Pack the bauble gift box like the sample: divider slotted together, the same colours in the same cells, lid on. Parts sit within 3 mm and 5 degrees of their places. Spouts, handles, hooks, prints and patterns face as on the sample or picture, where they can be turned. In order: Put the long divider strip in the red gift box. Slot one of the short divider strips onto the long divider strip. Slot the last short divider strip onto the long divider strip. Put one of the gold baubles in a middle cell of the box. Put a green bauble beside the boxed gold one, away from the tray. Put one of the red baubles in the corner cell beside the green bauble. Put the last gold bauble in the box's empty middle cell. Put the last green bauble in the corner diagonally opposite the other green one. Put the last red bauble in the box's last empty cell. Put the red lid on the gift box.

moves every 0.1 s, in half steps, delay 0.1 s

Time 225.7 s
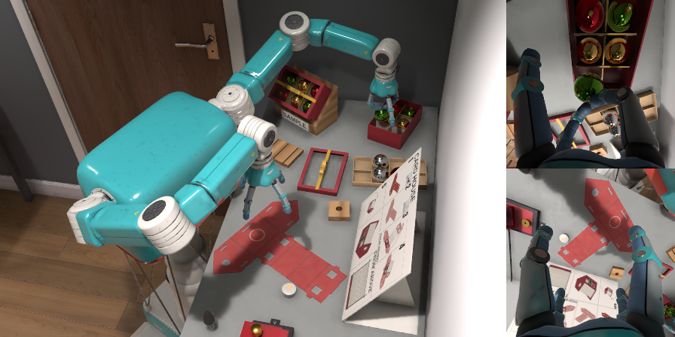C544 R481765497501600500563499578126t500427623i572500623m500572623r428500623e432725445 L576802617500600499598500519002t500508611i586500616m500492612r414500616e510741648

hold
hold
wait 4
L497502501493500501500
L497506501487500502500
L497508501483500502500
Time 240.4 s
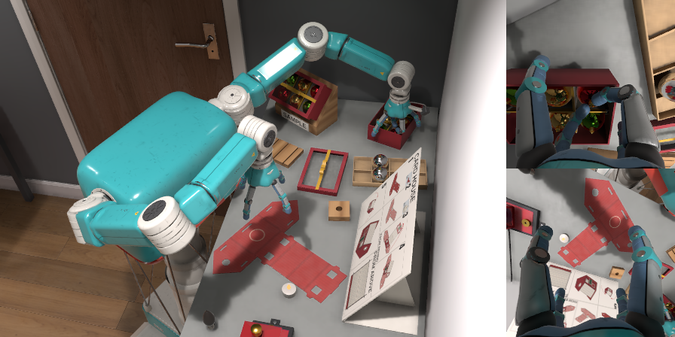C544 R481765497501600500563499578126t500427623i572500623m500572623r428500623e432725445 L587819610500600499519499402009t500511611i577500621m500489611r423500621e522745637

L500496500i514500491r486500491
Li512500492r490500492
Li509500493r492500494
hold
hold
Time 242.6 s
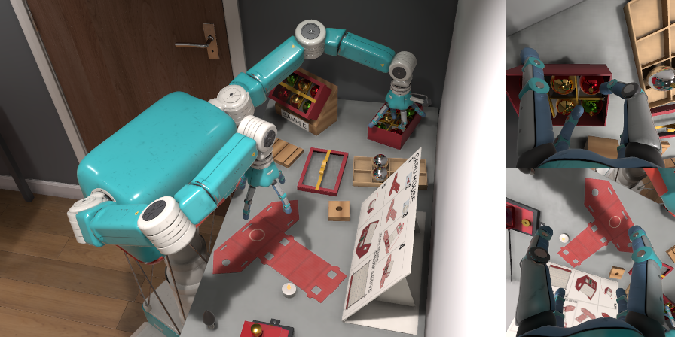C544 R481765497501600500563499578126t500427623i572500623m500572623r428500623e432725445 L587810609500600500519500402053t500534624i585500618m500468624r415500617e521743637

Lt500521496m500477496
L499496502i499500499
hold
Lt500496500i497500499m500503499r503500499
L498496499t500487500i488500500m500511500r511500500
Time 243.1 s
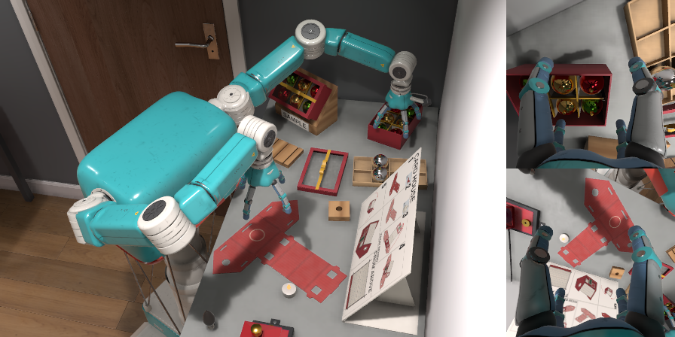C544 R481765497501600500563499578126t500427623i572500623m500572623r428500623e432725445 L587810609500600500519500402126t500573623i572500623m500428623r428500623e521743637

L500496496m500511500r511500500
Lt500490500i489500500m500511500r511500500
Lt500494500i489500500m500510500r510500500
Lt500495500i489500500m500511500r510500500
Lt500495500i489500500m500511500r510500500
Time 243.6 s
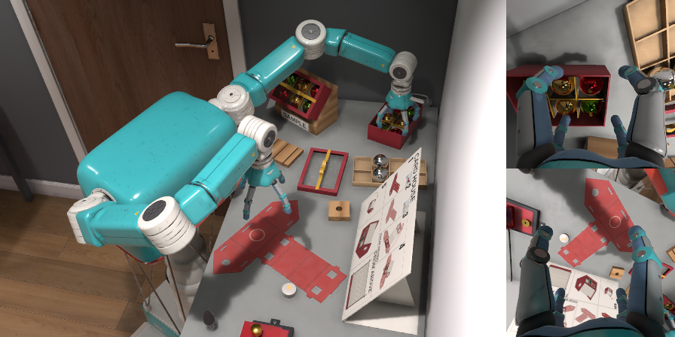C544 R481765497501600500563499578126t500427623i572500623m500572623r428500623e432725445 L588810609500600500519500402100t500557624i555500623m500444624r444500624e521743637

Lt500494500i489500500m500511500r510500500
Lt500493500i489500500m500511500r511500500
Lt500492500i488500500m500511500r511500500
Lt500492500i488500500m500512500r512500500
Lt500492500i488500500m500512500r512500500
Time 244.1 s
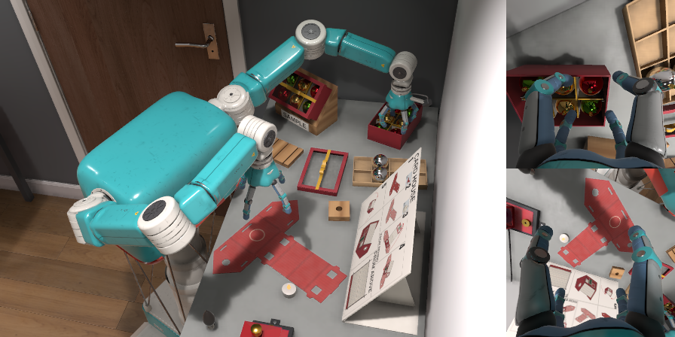C544 R481765497501600500563499578126t500427623i572500623m500572623r428500623e432725445 L588810609500600500519500402074t500547624i540500624m500460624r459500624e521743637

Lt500491500i487500500m500513500r513500500
Lt500488499i487500499m500513499r513500499
Lt500488499i487500499m500513499r514500499
Lt500488500i487500500m500513500r513500500
Lt500489500i492500500m500510500r511500500
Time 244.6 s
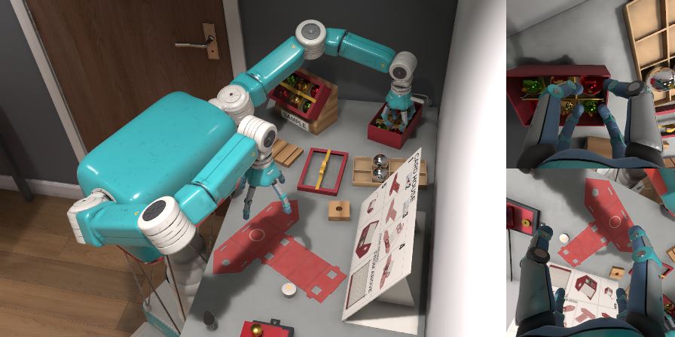C544 R481765497501600500563499578126t500427623i572500623m500572623r428500623e432725445 L588810609500600500519500402041t500532623i522500623m500478623r477500623e521743637

Lt500489500i495500500m500505500r506500500
Lt500488500i496500500m500504500r505500500
Lt500499499i496500498m500505498r505500498
Lt500497498i490500496m500510496r510500496
Lt500496500i499500500m500501500r501500500
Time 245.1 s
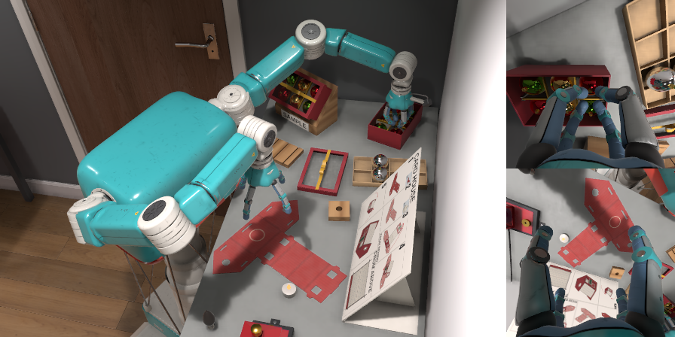C544 R481765497501600500563499578126t500427623i572500623m500572623r428500623e432725445 L588810609500600500519500402019t500519623i513500623m500487623r487500623e521743637

Lt500495500i497500499m500503499r503500499
Lt500495499i496500498m500504498r504500498
Lt500498500i503500501m500497501r497500501
Lt500499501
hold
Lr497500501
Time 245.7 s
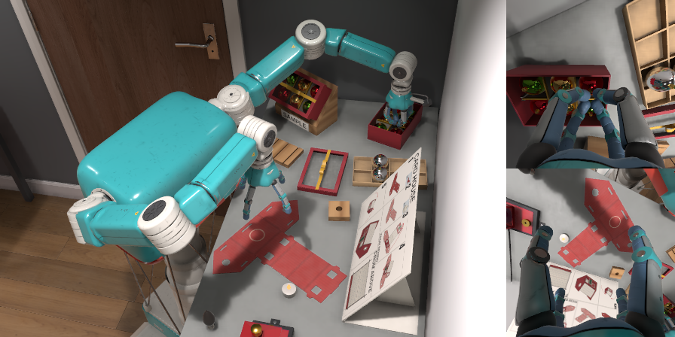C544 R481765497501600500563499578126t500427623i572500623m500572623r428500623e432725445 L588810609500600500519500402011t500514622i511500622m500489622r489500622e521743637

hold
hold
L496506503
L495514504
L495516504
L499514502
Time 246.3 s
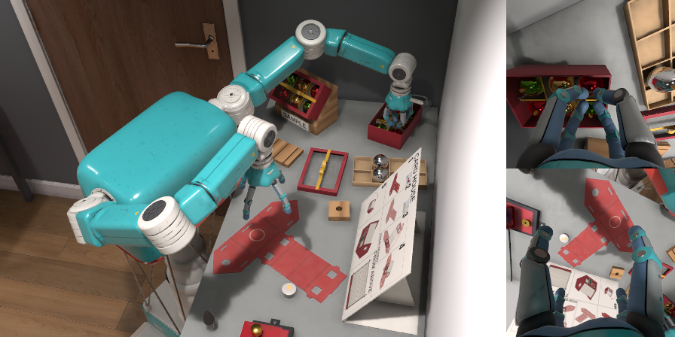C544 R481765497501600500563499578126t500427623i572500623m500572623r428500623e432725445 L587812609500600500519500402014t500514623i513500623m500487623r486500623e521744637

L500514500
L500512500
L500506500
L501500498
L499498497496500498500
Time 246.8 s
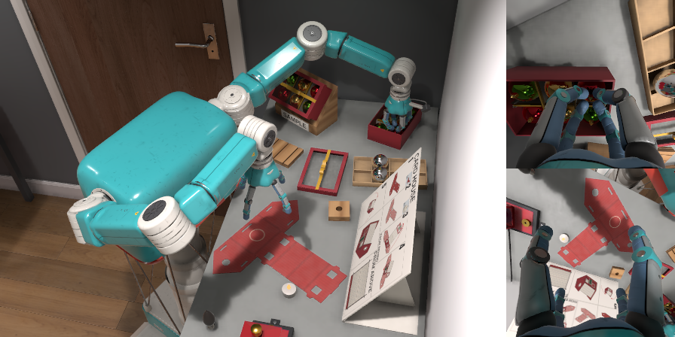C544 R481765497501600500563499578126t500427623i572500623m500572623r428500623e432725445 L587816609500600500519500402014t500514623i513500623m500487623r486500623e522745637

L499496497494500495500
L500496500
L499496502496500498500
hold
L499498502500500500500
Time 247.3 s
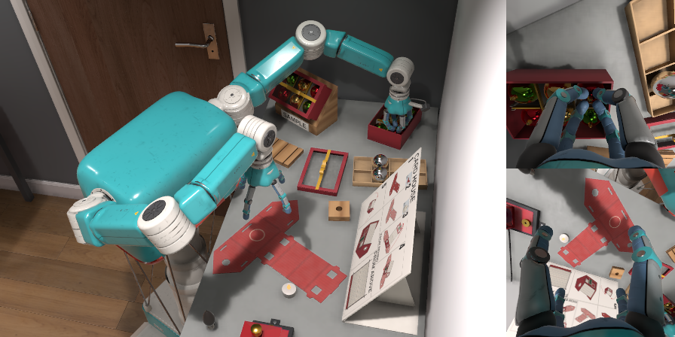C544 R481765497501600500563499578126t500427623i572500623m500572623r428500623e432725445 L588816609502600497519496402014t500514623i513500623m500487623r486500623e521744638

hold
Lt500496498i495500498m500505498r505500498
Lt500498500i499500500m500501500r502500500
Lt500497498i496500498m500504498r504500498
Lt500496498i494500497m500506497r507500497
Lt500501501i501500501m500499501r499500501
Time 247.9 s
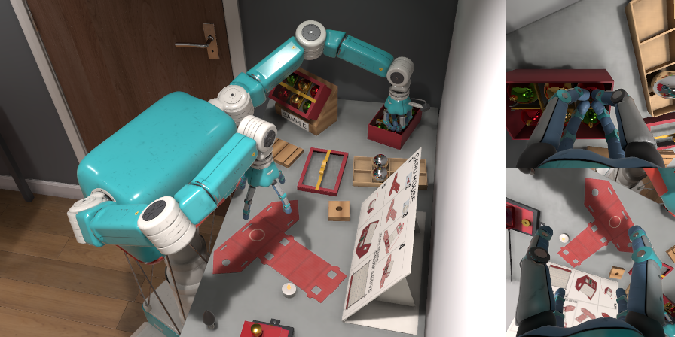C544 R481765497501600500563499578126t500427623i572500623m500572623r428500623e432725445 L588816609502600497519496402009t500511622i511500622m500489622r489500622e521744638

L498496499
L498494499
L499490502
L499482502502500501500
L499476502504500502500
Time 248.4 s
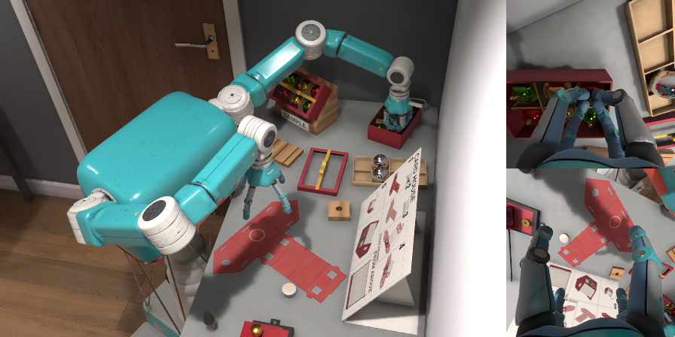C544 R481765497501600500563499578126t500427623i572500623m500572623r428500623e432725445 L588815609502600497519496402010t500512623i512500623m500488623r488500623e521744638

L500474500504500505500e503490490
L500476500504500505500
L498484499
hold
hold
